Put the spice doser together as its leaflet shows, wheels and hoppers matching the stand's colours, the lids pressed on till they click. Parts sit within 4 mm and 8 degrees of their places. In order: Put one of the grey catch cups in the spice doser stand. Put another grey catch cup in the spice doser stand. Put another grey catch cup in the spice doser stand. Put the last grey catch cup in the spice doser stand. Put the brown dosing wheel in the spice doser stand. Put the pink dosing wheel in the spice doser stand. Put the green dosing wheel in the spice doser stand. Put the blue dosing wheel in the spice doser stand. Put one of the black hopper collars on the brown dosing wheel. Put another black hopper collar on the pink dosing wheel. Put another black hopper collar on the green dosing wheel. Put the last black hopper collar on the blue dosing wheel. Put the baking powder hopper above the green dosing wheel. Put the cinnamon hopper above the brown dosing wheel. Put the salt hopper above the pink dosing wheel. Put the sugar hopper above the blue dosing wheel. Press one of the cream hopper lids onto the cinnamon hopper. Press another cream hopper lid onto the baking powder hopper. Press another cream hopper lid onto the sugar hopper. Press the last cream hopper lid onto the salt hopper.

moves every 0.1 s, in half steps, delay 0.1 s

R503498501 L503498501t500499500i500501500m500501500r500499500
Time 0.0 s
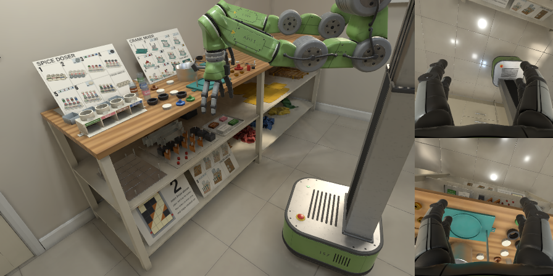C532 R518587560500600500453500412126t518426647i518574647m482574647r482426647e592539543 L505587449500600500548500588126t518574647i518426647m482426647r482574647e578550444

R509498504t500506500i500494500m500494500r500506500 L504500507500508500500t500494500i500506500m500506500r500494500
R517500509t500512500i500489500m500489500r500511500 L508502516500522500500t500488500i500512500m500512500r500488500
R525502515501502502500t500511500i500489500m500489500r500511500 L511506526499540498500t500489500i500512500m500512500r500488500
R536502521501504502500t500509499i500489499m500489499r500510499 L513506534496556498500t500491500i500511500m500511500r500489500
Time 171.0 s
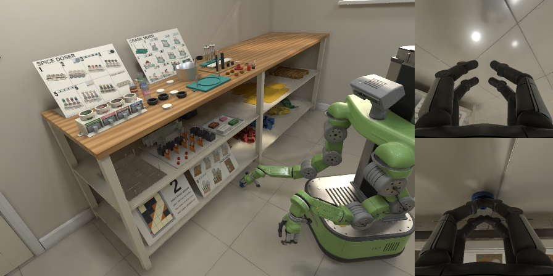C532 R543825596453578542433500426000t518492646i518506645m482507646r482493646e641755543 L573762429480598499506500400020t518518646i518482646m482483646r482517646e655736434

R484498516494500494500t501490501i500513501
R484500516493500492500i500508501
R487502513493500492500
R492502507t500501500
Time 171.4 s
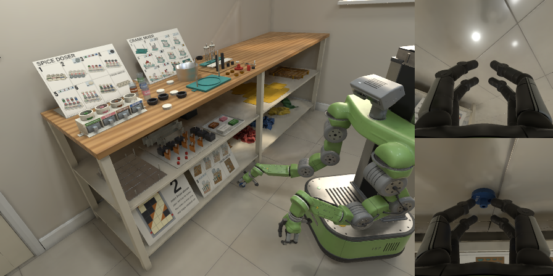C532 R541825599456581540433500426027t519478647i518521646m482521647r482479647e637753545 L573762429480598499506500400020t518518646i518482646m482483646r482517646e655736434

hold
Ri500502501
hold
R500502500
R496500500
R492500502i500502502
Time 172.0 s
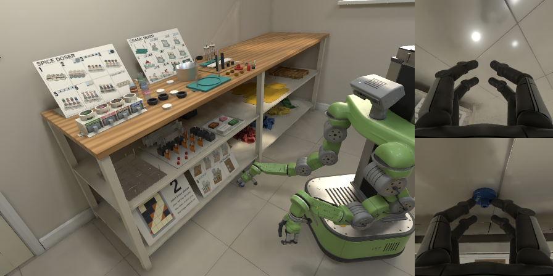C532 R539825599457582538433500426027t519479647i518522646m482522647r482479647e634752547 L573762429480598499506500400020t518518646i518482646m482483646r482517646e655736434

R492500502
R495502503
hold
Ri500502501
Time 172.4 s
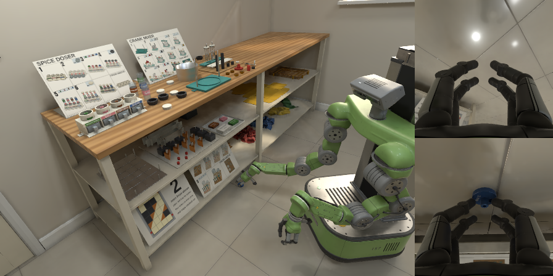C532 R538825600457582538433500426027t519479647i518522647m482522647r482479647e633752547 L573762429480598499506500400020t518518646i518482646m482483646r482517646e655736434

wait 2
R508502493
R515502486
R520504483
R520504483502500499500i500501500e519500489 Le500502500
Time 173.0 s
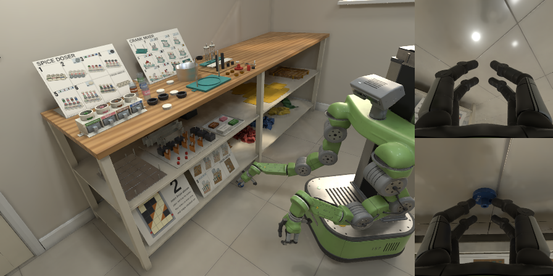C532 R539825599457582538433500426027t519479647i518522647m482522647r482479647e634752546 L573762429480598499506500400020t518518646i518482646m482483646r482517646e655736434

R514500489
R506496494501500497500
R497494502491500489500
R488494507480500479500
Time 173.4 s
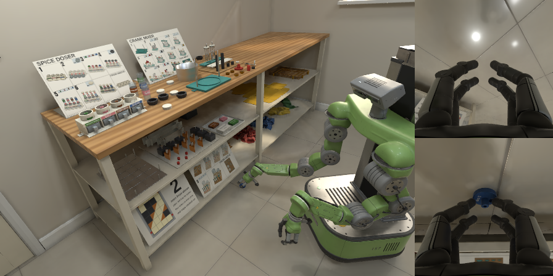C532 R542825597458582538433501426028t519479647i518523647m482522647r482479647e637752545 L574763429480598499506500400020t518518646i518482646m482483646r482517646e654736434

R485496509476500475500i500499500
R486498508477500474500
R493498504485500483500
hold
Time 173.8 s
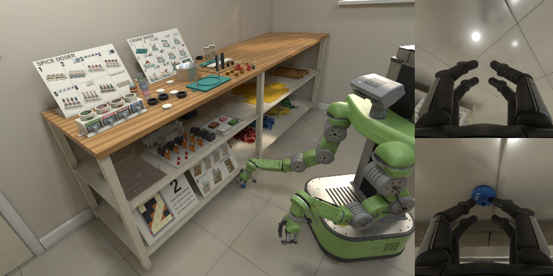C532 R540825598472592526433501426027t519479647i518522647m482522647r482479647e625746551 L573762429480598499506500400020t518518646i518482646m482483646r482517646e654736434

hold
hold
R498502501
R500506500
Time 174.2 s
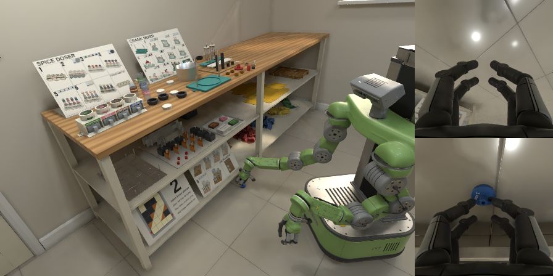C532 R539825598475594524433501426027t519479647i518522647m482522647r482479647e623744553 L573762429480598499506500400020t518518646i518482646m482483646r482517646e654736434

hold
hold
R500500500t500503500i500497500m500497500r500503500
Rt500508500i500494500m500491500r500505500
Rt500505500m500495500r500505500
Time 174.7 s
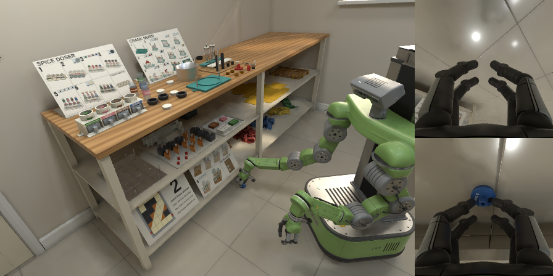C532 R539826598474594523433500426026t519479647i518521647m482521647r482479647e622744553 L573762429480598499506500400020t518518646i518482646m482483646r482517646e654736434

Rt500505500i500495500m500495500r500505500
Rt500499500i500495500m500495500r500505500
Rt500501500i500497500m500498500r500503500
Rt500505498i500495498m500495498r500505498
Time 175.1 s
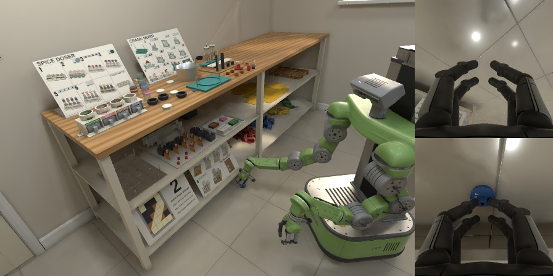C532 R539826598475594523433501426015t519484647i518515647m482514647r482485647e622744553 L573762429480598499506500400020t518518646i518482646m482483646r482517646e654736434

Rt500509496i500490495m500491495r500510495
R500498500t500511496i500487494m500487494r500513494
R500492500500500500500t500507498i500490496m500492497r500507497
R500486500t500504499i500494498m500500501r500500501
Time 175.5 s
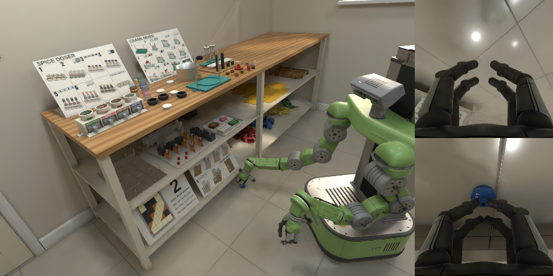C532 R539826598475594523433501426009t519487646i518512645m482506643r482493643e622744553 L573762429480598499506500400020t518518646i518482646m482483646r482517646e654736434

R501480497t500503499i500496499m500502501r500498501
R504476495
R503482498
Ri500495498
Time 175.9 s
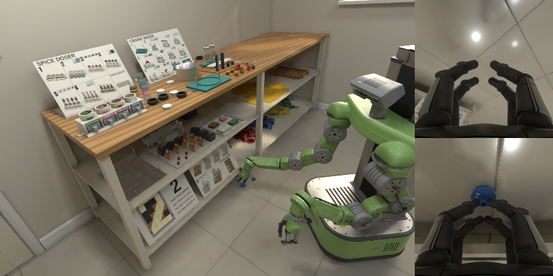C532 R540823597475594523433501426010t519487646i518513646m482508644r482492644e624744552 L573762429480598499506500400020t518518646i518482646m482483646r482517646e654736434

R500498500
hold
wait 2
Re500512500
hold
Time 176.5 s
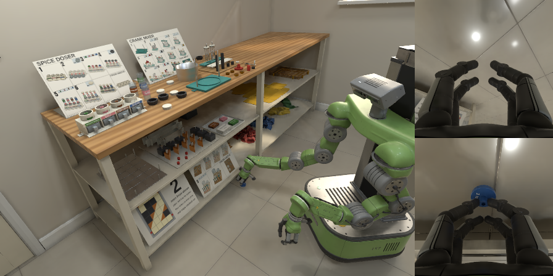C532 R540822597475594523433501426010t519487646i518513646m482508644r482492644e624744552 L573762429480598499506500400020t518518646i518482646m482483646r482517646e654736434

R509492492500498500500e514522492 Le498500501
R517478485500496500500e527518486
R531468470500492500500i500494498m500499500r500501500e542520477
R537454461500488500500t500505498i500492497m500497499r500502499e551516472
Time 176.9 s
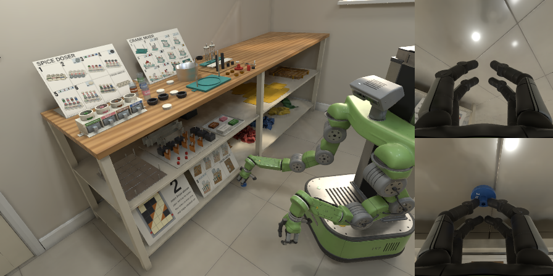C532 R542820596475594523434501425010t519487646i518513646m482508644r482492644e627748550 L573763429480598499506500400020t518518646i518482646m482483646r482517646e654736434

R543446447500484500500t500506498i500491497m500496499r500504499
R540438439500480500500t500507497i500490496m500495498r500505498
R537434434499476498500t500508496i500488495m500494497r500506497
R532432429499474498500t500509497i500487495m500493497r500507497
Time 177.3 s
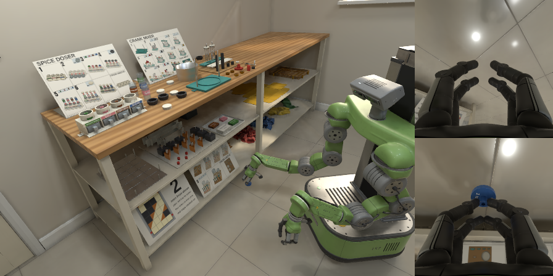C532 R550810586472594521443501418010t519487646i518512646m482506644r482493644e639751544 L573762429480598499506500400020t518518646i518482646m482483646r482517646e654736434

R530432429499472498500t500509497
R526432426499472498500i500486494m500493497r500507497
R524432427499470498500
R523434426499470498500
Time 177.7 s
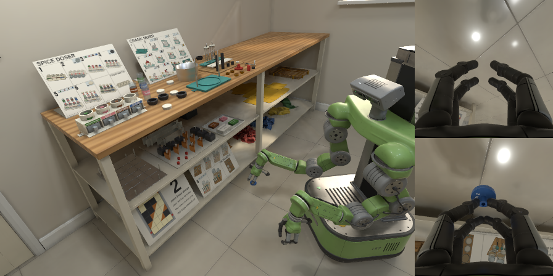C532 R556796571469594515459501409009t519487646i518512646m482506644r482494644e648750539 L573762429480598499506500400020t518518646i518482646m482483646r482517646e654736434

R523434426497470499500
R522432424497472499500
R520432425499472498500
R520432425500472500500
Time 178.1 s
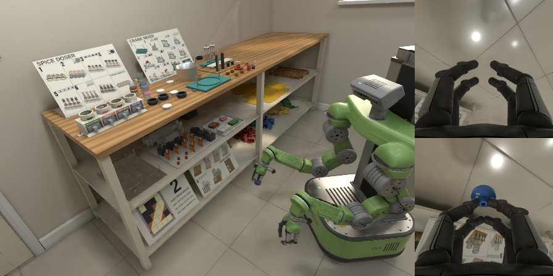C532 R561782556466594508478500402009t519487646i518512646m482506644r482494644e653747536 L573762429480598499506500400020t518518646i518482646m482483646r482517646e654736434

R520434425499474498500
R520434425499476498500e500484493
R517438431499480498500e492492495
R516446441497486499500e492490495
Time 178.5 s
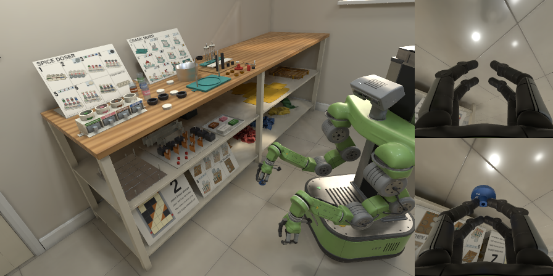C532 R565769541466594502496501400009t519487646i518512646m482506644r482494644e656743535 L573762429480598499506500400020t518518646i518482646m482483646r482517646e654736434

R512458453499490498500e493486497
R510468466499492498500e496484498
R505484481t500508497i500489496m500495498r500505498e499488498 Le500500500
Rt500505498i500493498m500499500r500501500
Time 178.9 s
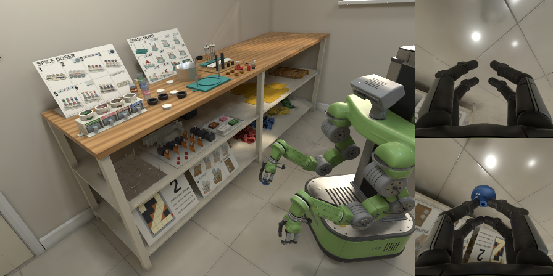C532 R568760531466594499504501400009t519487646i518512646m482506644r482494644e655741534 L573762429480598499506500400020t518518646i518482646m482483646r482517646e655735434

R501498497t500504499i500495499m500501501r500499501
R500498500i500494498
Re500500500 Le497502499
R500498500 L500496500
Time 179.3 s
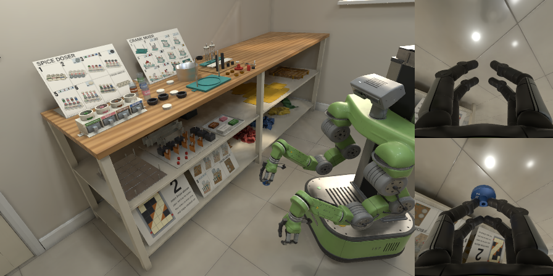C532 R568759530466594499505500400010t519487647i518513647m482507645r482492645e655740534 L573762429480598499506500400020t518518646i518482646m482483646r482517646e655736434

R500492500 L500490500
R500484500e503484501 L500484500e502482499
R503476501e503476501 L500478500e503474501
R502468499e503470501 L502470499e503468501
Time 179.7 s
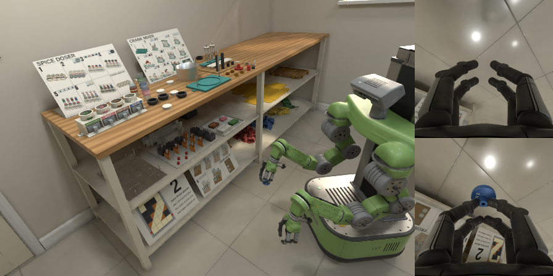C532 R568758530467594498505500400010t519487647i518513646m482507645r482492645e654739534 L573761429480598499506500400020t518518646i518482646m482483646r482517646e654734434

R500464500e500466500 L503466501e500466500
R500456500e500458500 L501456502e500458500
R501450502e502452499 L500452500e500452500
R500446500e500448500 L500446500e500448500
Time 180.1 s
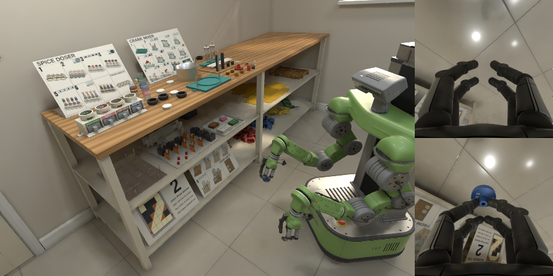C532 R568751530466594498505500400010t519487647i518513646m482507645r482492645e655732534 L573754429480598499506500400020t518518646i518482646m482483646r482517646e654727434

R500440500e497446499 L502440499e497446499
R502440499e497448499 L500440500e497446499
R502446499e500450500 L500444500e500448500
R500450500e500452500 L500450500e500450500
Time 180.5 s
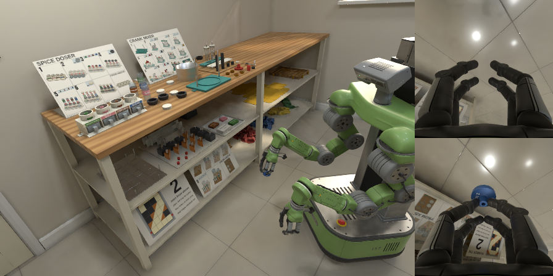C532 R568739530466594498505500400010t519487647i518513646m482507645r482492645e654721534 L573742429480598499506500400020t518518646i518482646m482483646r482517646e654716434

R500452500e500452500 L503452501e500452500
R500452500e500452500 L502452499e500454500
R500452500e502454499 L500452500e500454500
R501452502e500454500 L500452500e500452500
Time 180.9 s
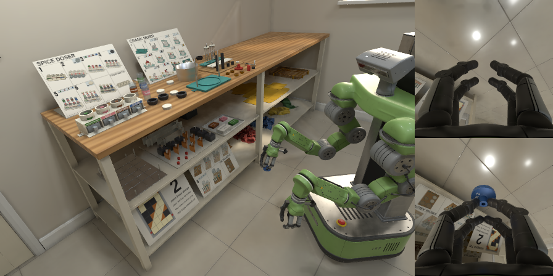C532 R568729530466594498505500400010t519487647i518513646m482507645r482492645e654711534 L574732429480598499506500400020t518518646i518482646m482483646r482517646e654706434

R501450502e500454500 L501452502e500452500
R502452499e502454499 L503454501e500454500
R502452499e502454499 L500452500e500454500
R500452500e500452500 L500450500e500452500
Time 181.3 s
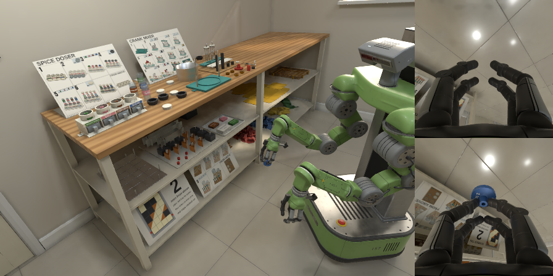C532 R568719530466594498505500400010t519487647i518513646m482507645r482492645e654701534 L573723429480598499506500400020t518518646i518482646m482483646r482517646e654696434

R500452500e500454500 L500452500e500452500
R500454500e502456499 L502456499e500456500
R503454501e500456500 L502454499e500456500
R501454502e500456500 L500452500e500456500
